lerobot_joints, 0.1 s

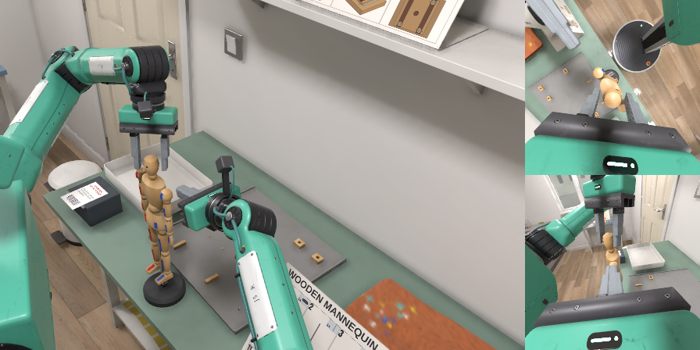R joints 87 30 -72 113 -46 41 -39, 428 107 1183, -31 91 -28, 95 32 0, 0. L joints 117 58 -79 122 -50 100 -42, 388 215 1190, -9 -22 -97, -91 42 -1, 47. Torso joints 591. Base. Camera 247 -639 1795, 34 73 -60, 92 -39 5
{"right_j1.pos": 87.4, "right_j2.pos": 30.0, "right_j3.pos": -72.4, "right_j4.pos": 113.0, "right_j5.pos": -46.4, "right_j6.pos": 40.9, "right_j7.pos": -39.5, "right_grip.pos": 0, "left_j1.pos": 116.6, "left_j2.pos": 58.0, "left_j3.pos": -78.6, "left_j4.pos": 121.6, "left_j5.pos": -49.5, "left_j6.pos": 99.6, "left_j7.pos": -41.9, "left_grip.pos": 42, "t1.pos": 591.0, "forward.pos": 0.0, "left.pos": 0.0, "turn_left.pos": 0.0}

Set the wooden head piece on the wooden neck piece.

{"right_j1.pos": 87.4, "right_j2.pos": 30.0, "right_j3.pos": -72.4, "right_j4.pos": 113.0, "right_j5.pos": -46.4, "right_j6.pos": 40.9, "right_j7.pos": -39.5, "right_grip.pos": 0, "left_j1.pos": 118.0, "left_j2.pos": 57.4, "left_j3.pos": -77.3, "left_j4.pos": 118.9, "left_j5.pos": -47.9, "left_j6.pos": 102.1, "left_j7.pos": -42.2, "left_grip.pos": 42, "t1.pos": 591.1, "forward.pos": 0.1, "left.pos": 0.1, "turn_left.pos": 0.0}
